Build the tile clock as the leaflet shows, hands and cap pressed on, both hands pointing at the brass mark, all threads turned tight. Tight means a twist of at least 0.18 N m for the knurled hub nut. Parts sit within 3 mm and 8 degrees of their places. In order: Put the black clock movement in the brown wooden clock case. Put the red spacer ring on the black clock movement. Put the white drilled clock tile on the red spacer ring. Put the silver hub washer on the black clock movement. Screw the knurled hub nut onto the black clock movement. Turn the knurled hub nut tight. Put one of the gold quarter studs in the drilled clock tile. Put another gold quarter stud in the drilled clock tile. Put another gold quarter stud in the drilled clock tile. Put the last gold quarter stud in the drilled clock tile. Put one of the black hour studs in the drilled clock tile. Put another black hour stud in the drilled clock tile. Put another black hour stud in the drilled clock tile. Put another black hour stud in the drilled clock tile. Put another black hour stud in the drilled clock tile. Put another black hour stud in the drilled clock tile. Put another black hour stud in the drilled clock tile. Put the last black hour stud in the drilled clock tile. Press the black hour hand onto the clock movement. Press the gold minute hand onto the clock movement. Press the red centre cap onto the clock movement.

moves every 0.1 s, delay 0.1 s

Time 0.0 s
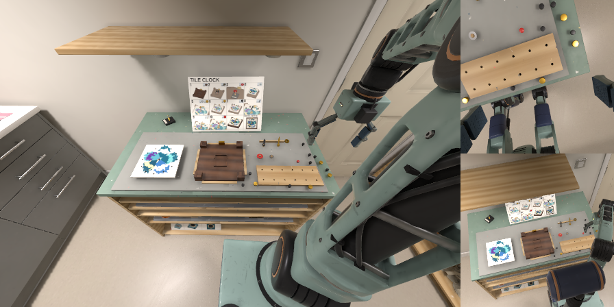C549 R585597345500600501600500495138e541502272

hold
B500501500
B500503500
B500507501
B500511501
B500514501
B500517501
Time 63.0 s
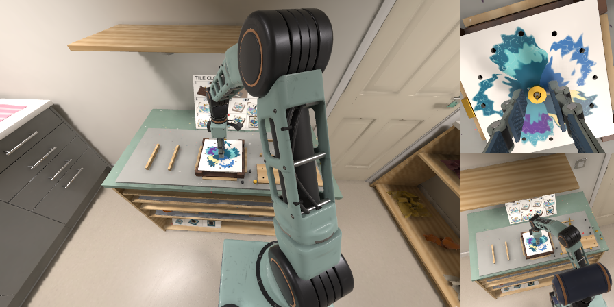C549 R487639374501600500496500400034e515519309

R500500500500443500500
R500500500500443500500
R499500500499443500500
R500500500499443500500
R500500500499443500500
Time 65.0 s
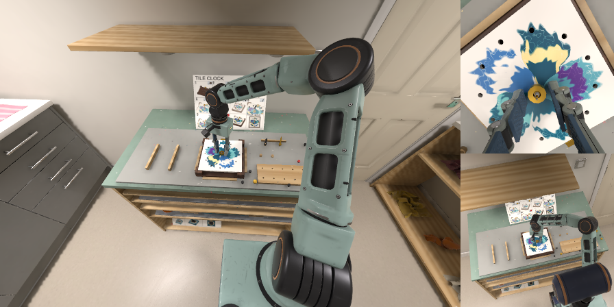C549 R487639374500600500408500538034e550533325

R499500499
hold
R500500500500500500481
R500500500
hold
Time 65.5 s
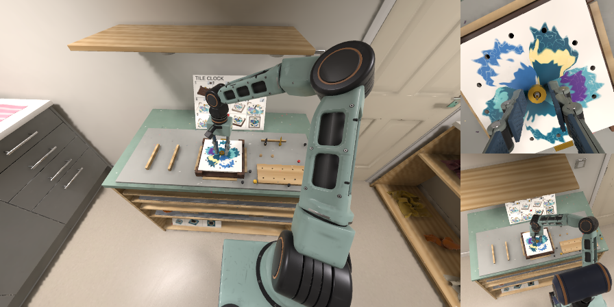C549 R487639374500600500402500520033e550534325

hold
hold
hold
R500500500500504500500
R500500500500525500500
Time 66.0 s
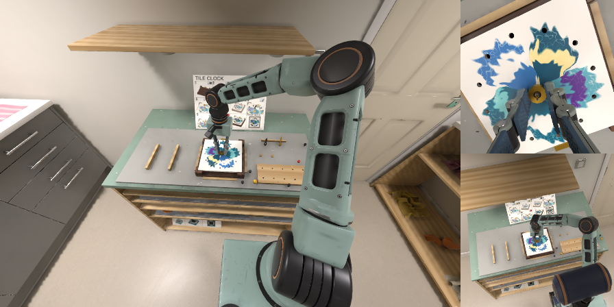C549 R487639374500600500402500520023e550534325

R500501500500546500500
R500501500500555499500
R500501500500558499500e484489493
R500500500500558500490
R500500500500557500500
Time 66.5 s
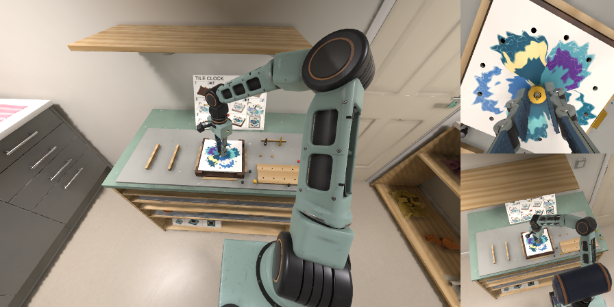C549 R487640374500600500446500584023e544529322

R500500500500558499500
R500501500500558499500
R501501500500558499500
R501500500500558499500
R500501499500558499500e486495493
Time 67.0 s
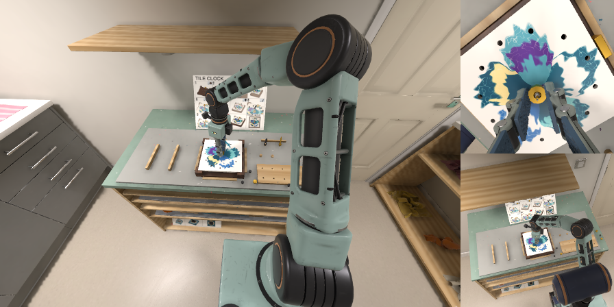C549 R487640374500600500539500592022e534523317

R500501499500557499500
R500501499500557500500
R500500499500557500500
R500501499500557499500
R500501500500558499500
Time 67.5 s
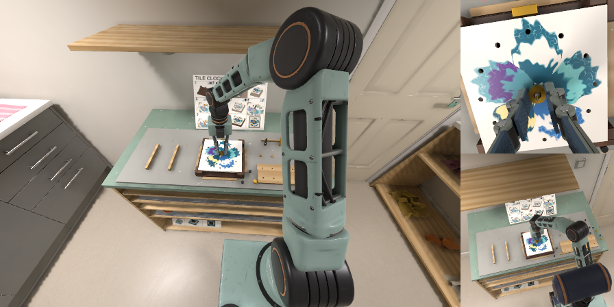C549 R487639374500600500600500497022e526521313

R500501499500558499500
R500501499500557499500
R500501500500558499500
R500501500500558499500e488499496
R500501500500558499500
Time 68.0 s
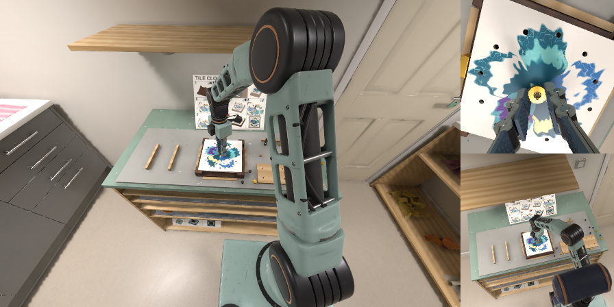C549 R487640374500600500543500410022e518519310

R500501500500557499500
R500501500500557499500
R500500500500553499500
R500500500500534499500
hold
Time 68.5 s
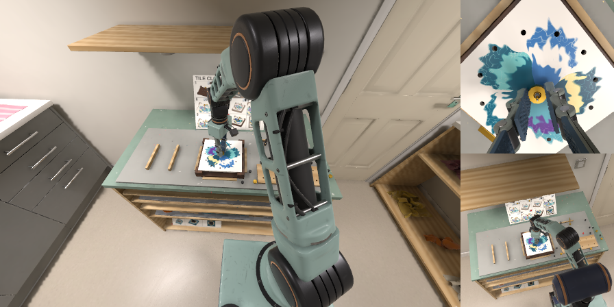C549 R487640374500600500442499419022e511519307

hold
R500500500500500500500
hold
R500500500500500500511
hold
hold
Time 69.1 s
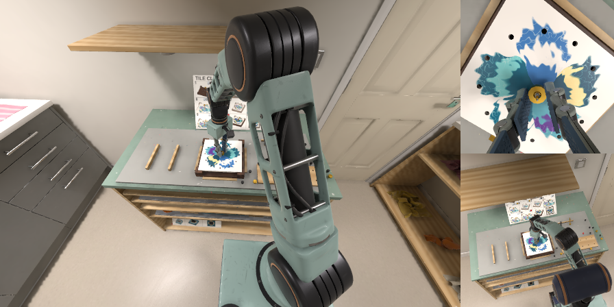C549 R487640374500600500433500425026e510519306

hold
R500500501500496500500
R500500501500475500500
R500500500500454500500
R501500500500444500500
